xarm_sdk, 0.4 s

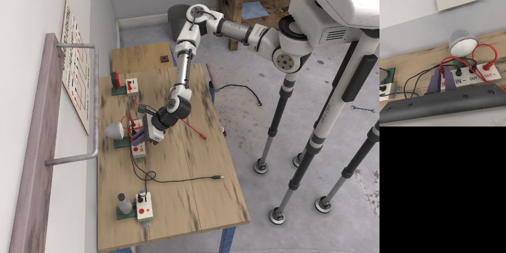R 815 81 79, 76 -1 -65, -1 -100 0, 11. Camera 717 757 992, -9 -61 -79, -98 18 -2
arm.set_servo_cartesian([815.3, 80.8, 79.0, 179.8, -49.1, -0.3])
arm.set_gripper_position(82)

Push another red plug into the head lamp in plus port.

arm.set_servo_cartesian([814.3, 79.4, 66.0, 179.8, -49.0, -0.5])
arm.set_gripper_position(0)
